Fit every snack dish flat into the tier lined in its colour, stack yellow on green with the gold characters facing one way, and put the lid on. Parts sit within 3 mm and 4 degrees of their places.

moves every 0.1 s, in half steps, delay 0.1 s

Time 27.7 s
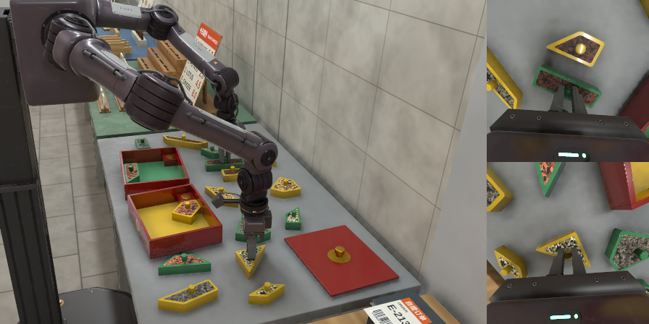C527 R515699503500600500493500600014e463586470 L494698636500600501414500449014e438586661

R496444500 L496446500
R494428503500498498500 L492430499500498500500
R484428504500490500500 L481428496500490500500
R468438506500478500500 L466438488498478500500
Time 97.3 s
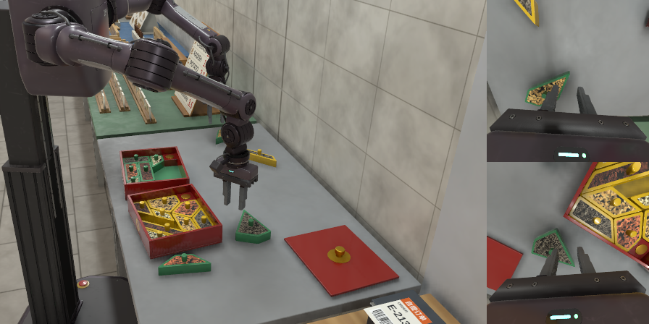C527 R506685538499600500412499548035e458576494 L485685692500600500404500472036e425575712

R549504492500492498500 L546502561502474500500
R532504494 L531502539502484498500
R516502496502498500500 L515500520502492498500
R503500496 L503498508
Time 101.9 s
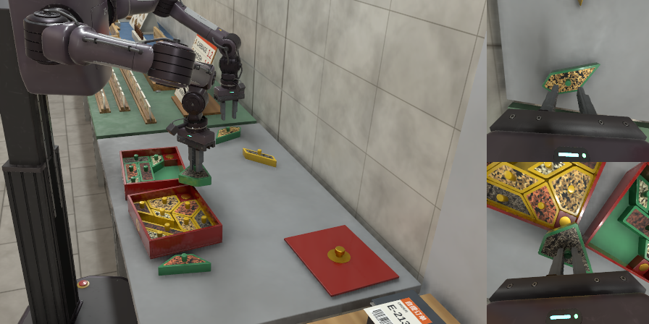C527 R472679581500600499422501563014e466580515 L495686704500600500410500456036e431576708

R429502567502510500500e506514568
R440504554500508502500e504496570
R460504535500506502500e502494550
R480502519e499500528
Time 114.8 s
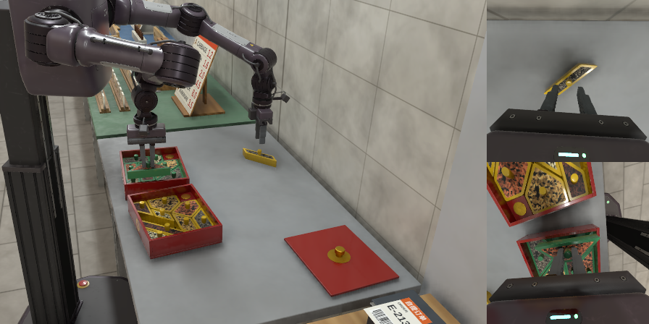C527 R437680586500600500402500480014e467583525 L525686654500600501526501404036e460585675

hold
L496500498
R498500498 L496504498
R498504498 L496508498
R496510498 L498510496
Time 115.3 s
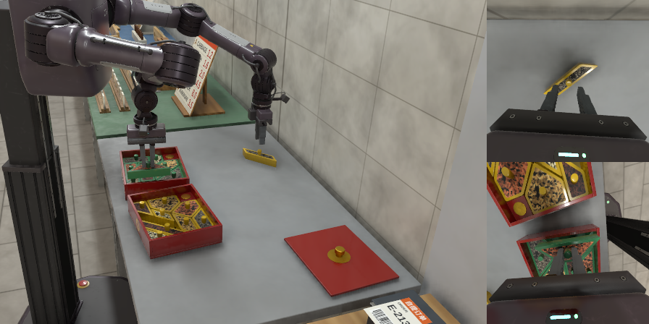C527 R437681586500600500402500480014e467584525 L525687654500600501526501404036e460585675

R496514498 L498510496
R498516498 L498512496498500500500
R500518498 L498516498
R498520496 L496520497
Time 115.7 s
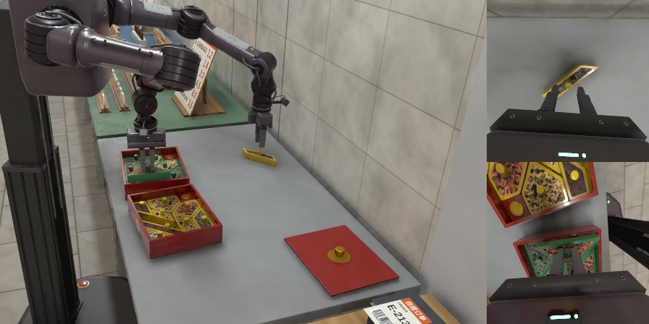C527 R437684586500600500402500480014e467586526 L525690654500600500527500404036e461587674

R498520496 L496520497
R498518498 L496516498
R498518498 L496514498
R498520498 L496514498
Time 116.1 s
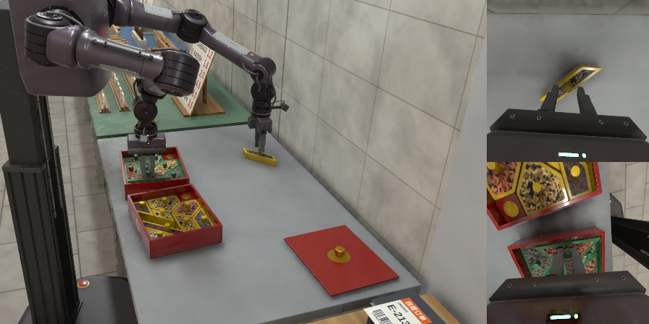C527 R437689585500600500402500480014e467588526 L525695654500600500526500404036e461590672

R500520498 L498512498
R498520498 L498508498
R498520498 L496504498
R498516498 L496504498
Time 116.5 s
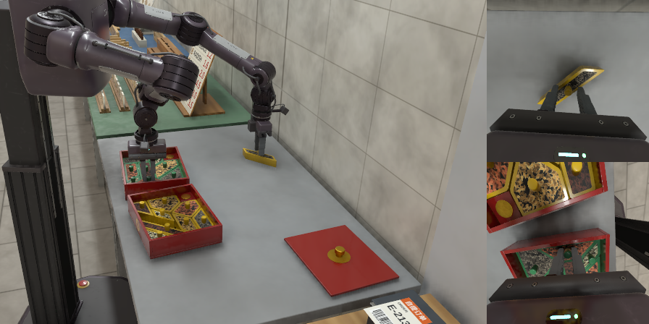C527 R437694585500600500402500480014e466591526 L525697654500600500526500404036e461592670

R498512500 L496504498
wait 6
L496496498
hold
hold
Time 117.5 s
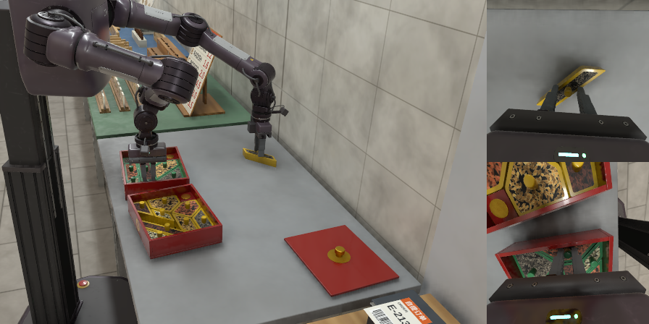C527 R437696585500600500402500480014e465593526 L525698654500600500526500404036e461592670

hold
R498500498500500500510 L498496498500500500464
R498500498500500500508
hold
hold
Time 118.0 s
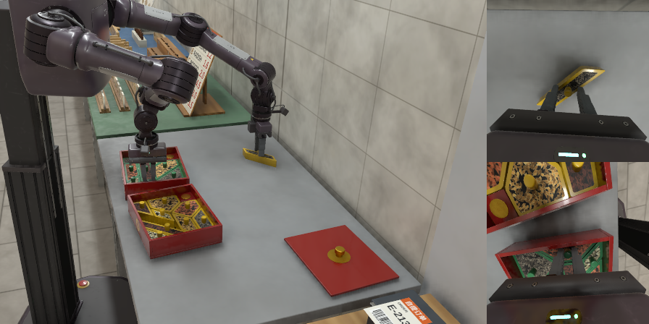C527 R437696585500600500402500480014e465593526 L525698654500600500526500404036e461592669

hold
L496498498
hold
hold
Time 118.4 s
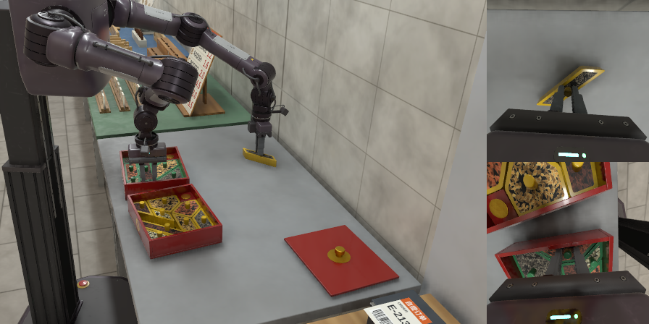C527 R437696585500600500402500480022e465593526 L525698654500600500526500404014e461592669

R498490498 L496490498
R498472498 L496476498
R498458498 L498456498
R498454498 L496436498
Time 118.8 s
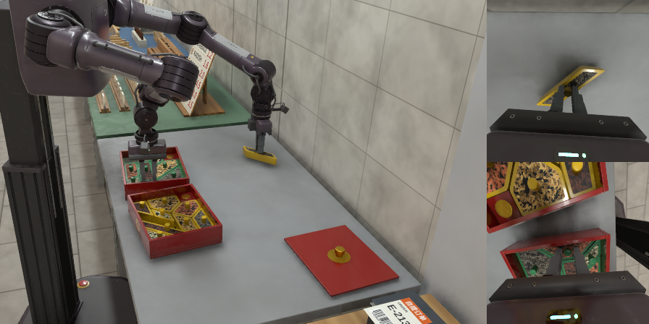C527 R437692585500600500402500480022e466592526 L525695654500600500526500404014e461591671

R497462492500500500514 L491426491500498500500
R498478482e502478486 L482430482500496500500
R498490464 L467448460500492502500
R499492440 L448472432500488502500
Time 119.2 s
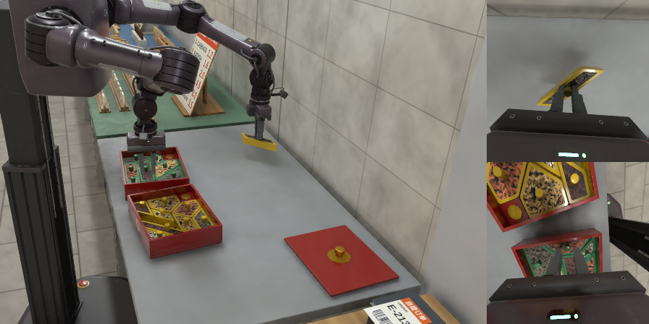C527 R437685583500600500402500480022e467587524 L522681651500600500529500404014e459583678

R498494420 L431488410502484500500
R497496410 L424494400502482500500
R497496408 L421494397500482502500e508506483
R499496409 L421494397498482502500e515496472
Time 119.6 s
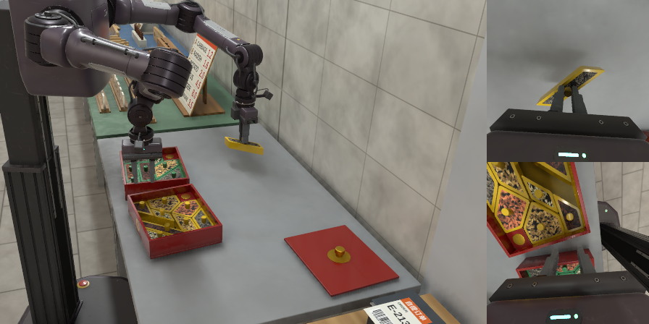C527 R437684565500600500402500480036e463583507 L508678631500600500540500409014e458584680

R497498412e443486398 L421496399500482500500e516496464
R499500411e424498390 L421498399500480500500e520492451
R497500410e402508387 L419500399500480500500e521496443
R497500410e385508395 L419498399498482500500e524494433
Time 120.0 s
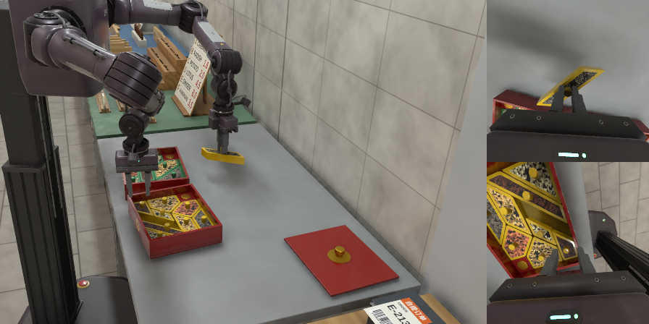C527 R437684546500600500402500480036e451580483 L491678609500600500553500415014e462583673

R499502409e381498412 L420502401500482502500e521500423
R499504409e381490432 L424502400500480502500e518498413
R498504418e387494449 L427502408498482500500e512498414
R498504430 L436502423498486500500e507506425
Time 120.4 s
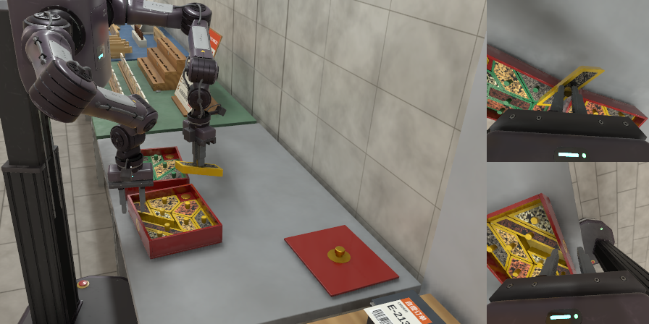C527 R437685525500600500402500480036e424580463 L473678586499600500565501424014e467582656

R500504450 L453504445500488500500e501516443
R501504472 L472504467500492500500e499512462
R498502486 L486502486e500506480
R500500496
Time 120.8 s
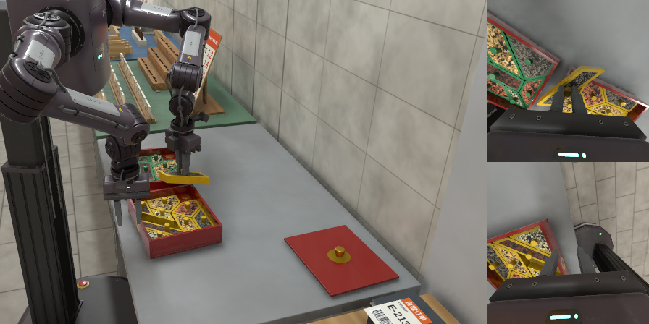C527 R437686515500600501402500480036e408578458 L465679575500600500570501429014e467584644

hold
hold
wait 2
L498500502
R497498506 L498502504
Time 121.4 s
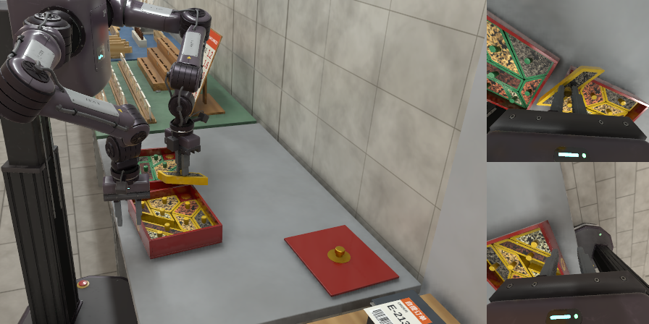C527 R437686515500600500402500480036e407578458 L464679575499600500570501429014e467584643

L499500506
hold
L498498502
hold
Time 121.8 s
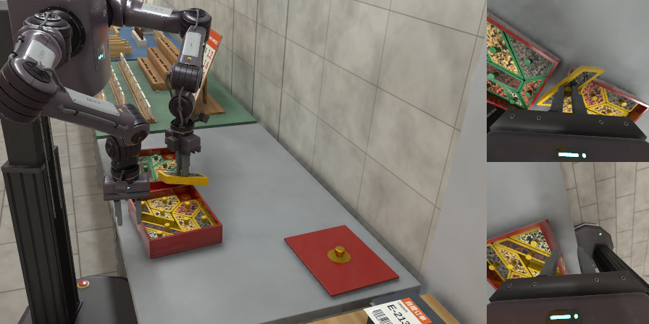C527 R437686515500600500402500480036e407578458 L465680575499600500570501429014e467584644

hold
B500499493
B499496478
B498492461
R496500498 B497489448
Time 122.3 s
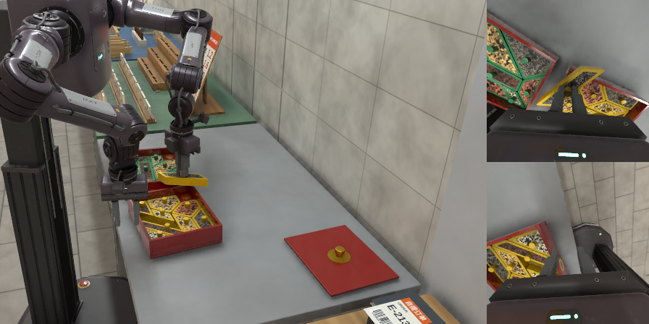C527 R434686513500600500401500483036e403578456 L464680572499600500568500427014e469584640

B496488439
B495487435
B496488438
R499498506498500500500 B497489445
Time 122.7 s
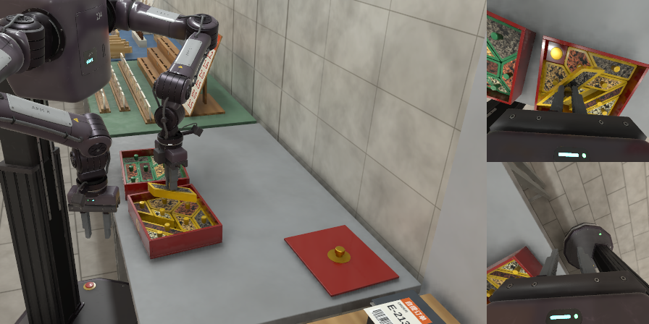C527 R418686498500600500400500501036e377578448 L458680551499600501554501416014e475584617

B497492456
R502498504 B498495471
B499498488
hold
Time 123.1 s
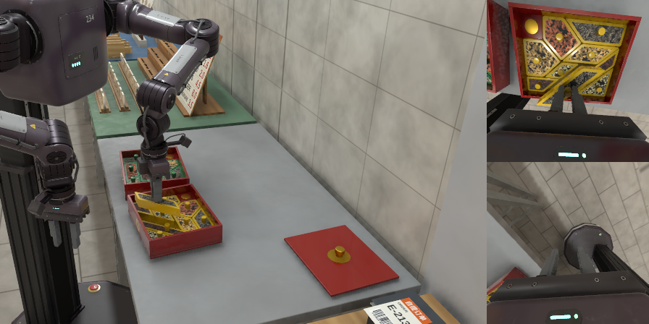C527 R404686490500600500401500515036e358579445 L451680536500600501542501409014e477584600

hold
hold
hold
hold
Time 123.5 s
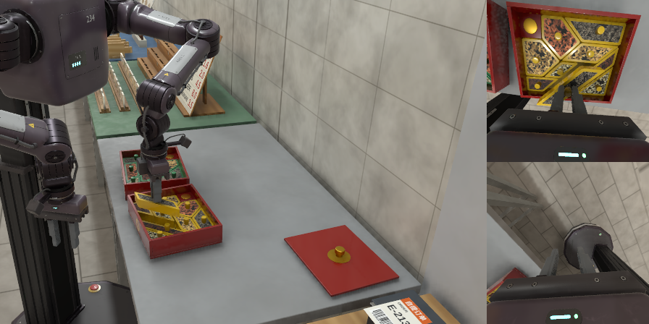C527 R404686490500600500401500515036e358579445 L451680537499600500541501409014e477584600

L498500502
L500504502
R500498504 L502510502498500498500
L500514502
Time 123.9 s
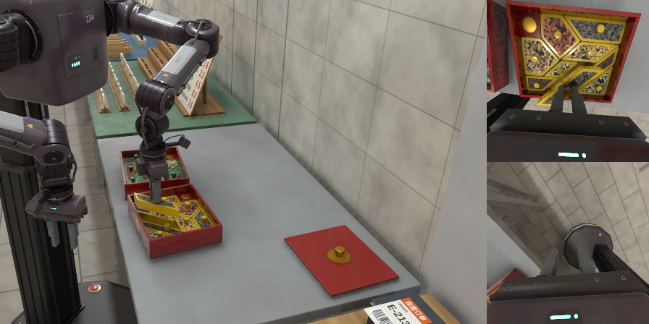C527 R404686490500600500401500515036e358579445 L451680536500600501541501409014e477585599

L498516502
L498516500
L498518502
L496520502500498500500
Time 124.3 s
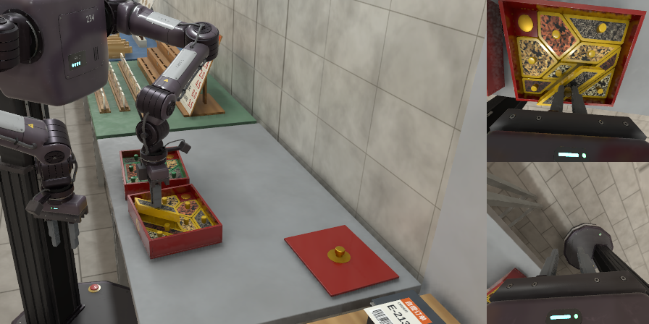C527 R404686490500600500401500515036e358579445 L451684536500600500541500409014e476587599

L498520502
L498518502
L498520502
L498520502
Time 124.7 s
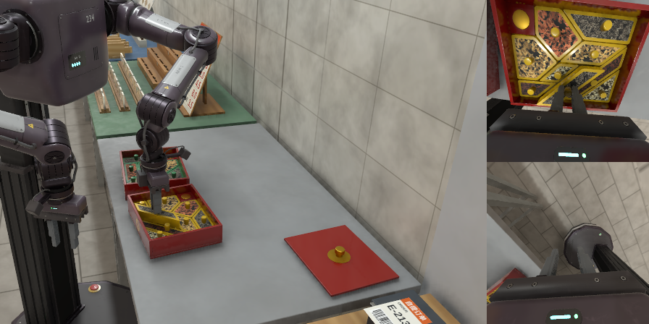C527 R404686490500600500401500515036e358579445 L451689536500600500542500409014e475589598

L498520502
L498520502
L498516504
L498510502
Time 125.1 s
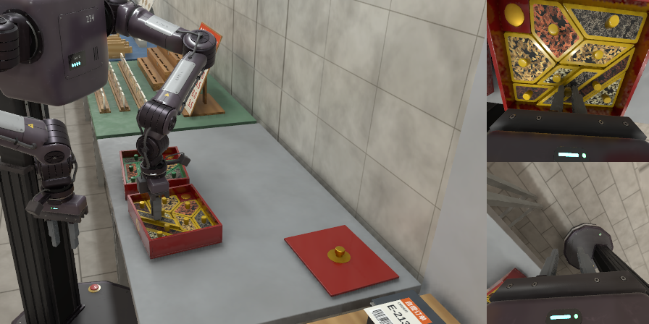C527 R404686490500600500401500515036e358579445 L451694536500600500542500409014e474592598

L498504502
hold
hold
L498500502500500500510
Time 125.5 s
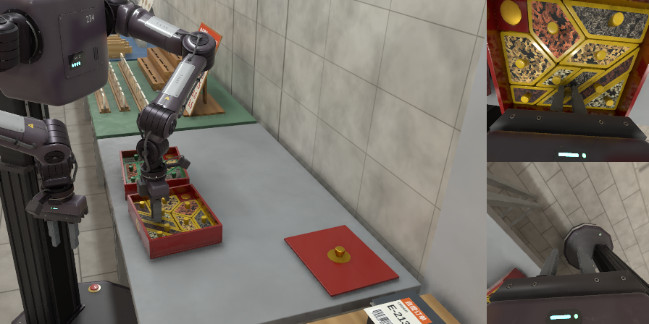C527 R404686490500600500401500515036e358579445 L451696536500600500542500409014e474593598

L498500502500500500508
hold
hold
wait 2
R498498504500500500484 L500488502
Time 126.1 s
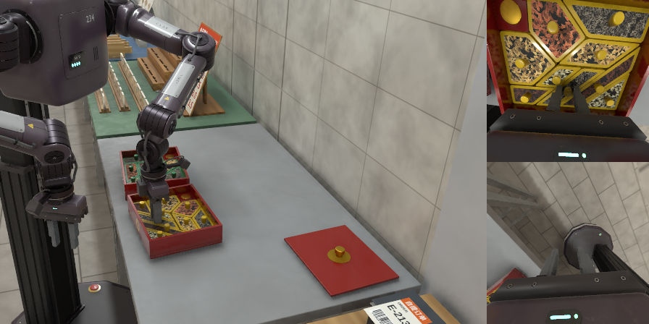C527 R404686490500600500401500515036e358579445 L450696536500600500542500409022e474593598

R500498504 L500472502
R503496506500498500500 L498460504
R507496505500494500500 L499452506
R521494510500480500500 L497460512500500500497
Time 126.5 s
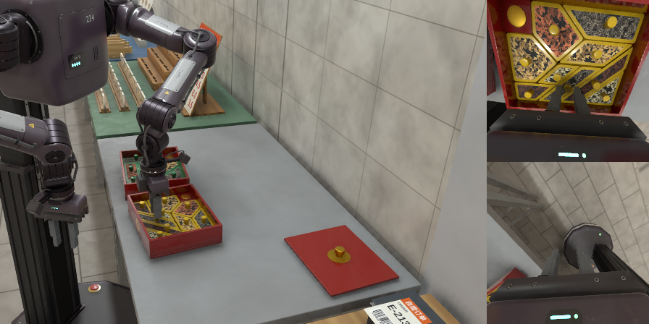C527 R404686490500600500401500514025e358579445 L451691536500600500542500409022e475591599

R547492519498458500500 L497478525500500500497
R570492528498438500500 L498492534
R584494532500426500500 L499496540e512490529
R591494533500420500500e608496513 L497498545500500500497
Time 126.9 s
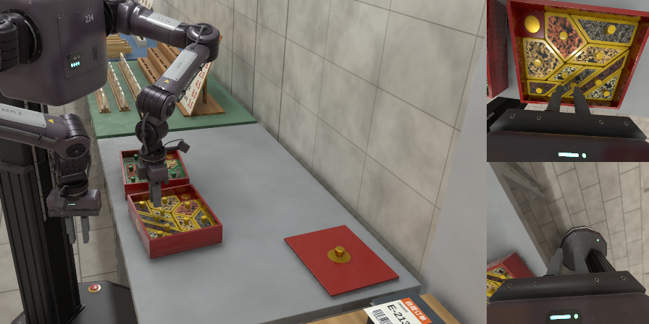C527 R414685493500600499401499484020e372580445 L450685540500600500542500409022e477588603

R591494535500418500500e608496523 L495498545
R591496535500416498500e600492530 L493498545
R591498535500416498500 L493498545
R591498533500418500500 L495498545
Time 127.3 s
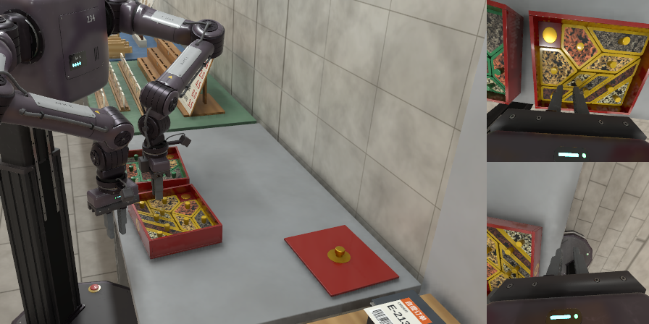C527 R435684501500600500430500429020e395579450 L450685550500600500542500409019e479586610

R591498535500418500500 L497500545
R591500535500418500500 L497502545
R591502533500418500500 L495502545
R582502532500424498500e570488560 L495502541
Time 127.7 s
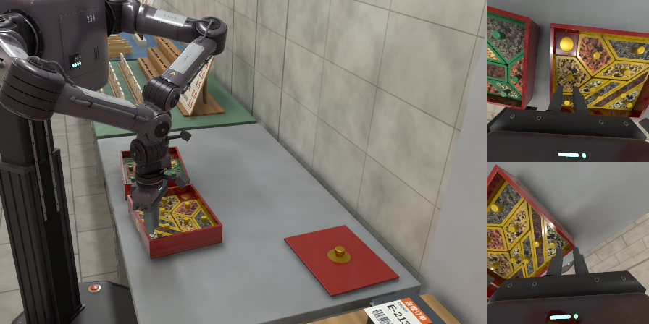C527 R455685508500600500486500401020e414578460 L449685559500600500542500409019e481586619

R572502528500432498500 L494502537
R555502520500450498500 L497502529
R532504512500470500500 L498502514
R513504505500486500500 L497502506
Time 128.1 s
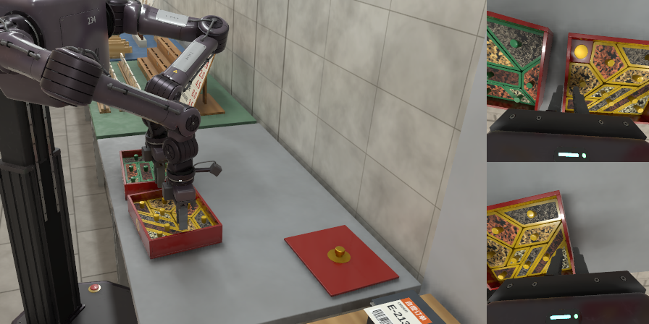C527 R472685514500600500536500407020e426575471 L449686567500600500542500409019e481586626

hold
hold
hold
R498498502
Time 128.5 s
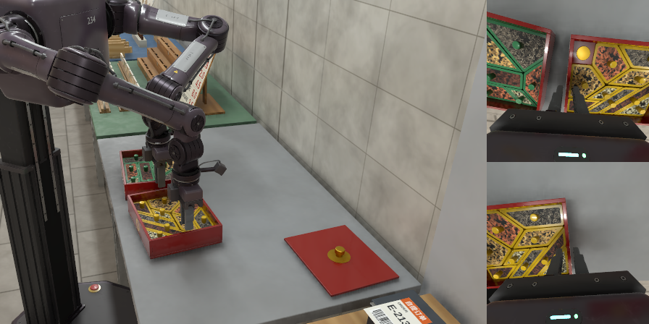C527 R474686514500600500541500409020e427576473 L449686568500600500542500409019e481586626

R498502502 L498502500
R498510500500498500500 L498510500
R496518498 L498518502
R496524498500500502500 L498524502
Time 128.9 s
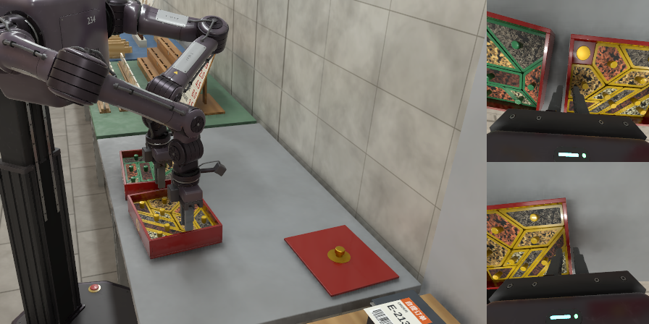C527 R474687514500600500542500409020e428576473 L449687568500600500542500409019e481587626

R496528500 L500528500
R498528500 L500528500
R498522500 L498522502
R498516502 L498514500
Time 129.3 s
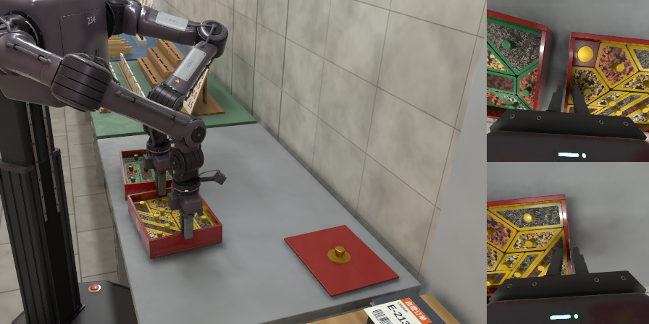C527 R473693514499600500542500409020e429580475 L449693568500600500542500409019e480591626

R498508500 L498508500500500500500
hold
hold
R498498502500500500480 L498500500500500500481
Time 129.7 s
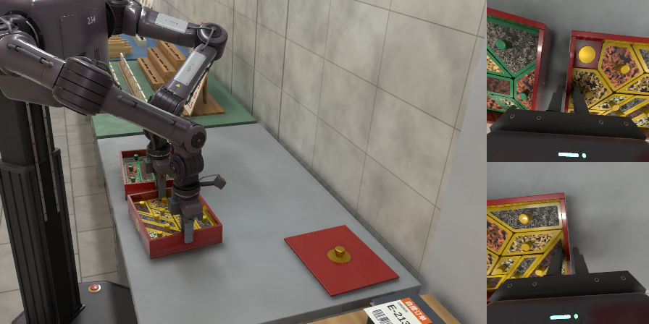C527 R473696514499600500542500409020e429582475 L449695568500600500542500409019e480592625

hold
hold
L498498502
hold
R496500502
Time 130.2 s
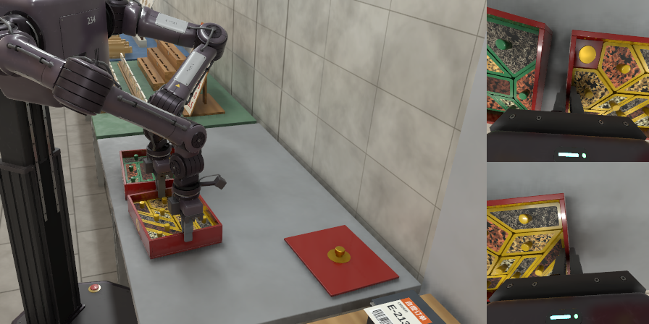C527 R474696514499600500542500409007e429581475 L449696568500600500542500409007e480592625

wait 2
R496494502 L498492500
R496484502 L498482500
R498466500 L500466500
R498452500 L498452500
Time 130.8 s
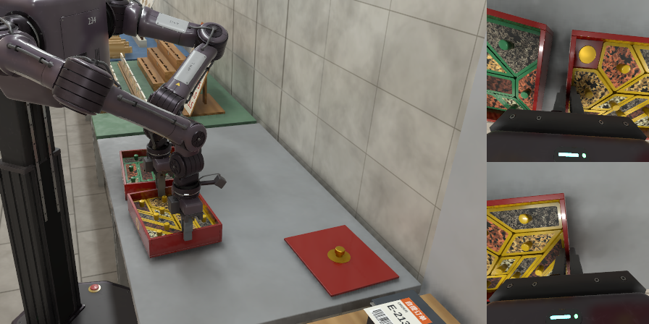C527 R473694514499600500542501409007e429581475 L449694568500600500542501409007e480592626

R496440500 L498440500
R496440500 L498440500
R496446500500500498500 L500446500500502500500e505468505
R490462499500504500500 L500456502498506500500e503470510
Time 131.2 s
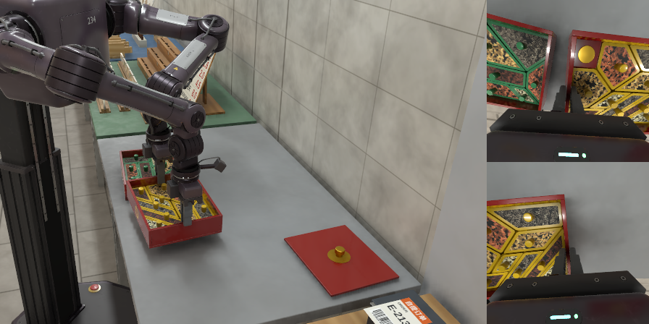C527 R473682514499600500542500409008e427575472 L449682568499600501542501409011e481586627

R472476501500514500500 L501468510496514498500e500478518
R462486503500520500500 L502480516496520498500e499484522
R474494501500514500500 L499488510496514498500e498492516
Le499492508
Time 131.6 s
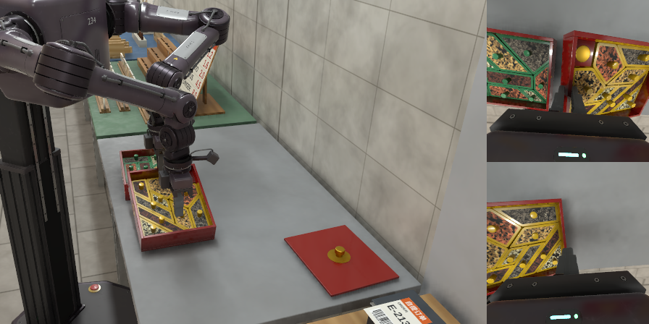C527 R468678514499600500532500405000e423572468 L450677571499600501532501405013e482581629

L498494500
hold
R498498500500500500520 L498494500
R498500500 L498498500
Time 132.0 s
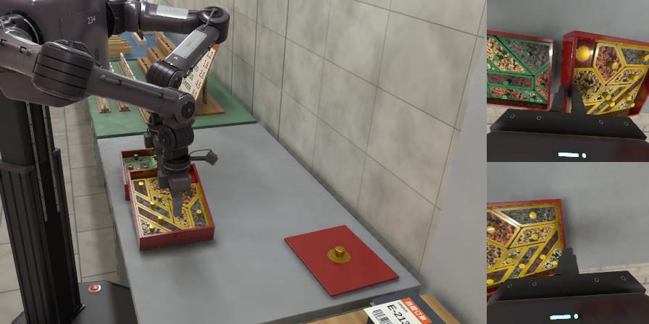C527 R468678514499600500531500405000e423572468 L450677571500600501531501405013e482580630

R498504502 L498506500
R496508502 L498514498
R498512500 L498522498
R498516498 L498528498
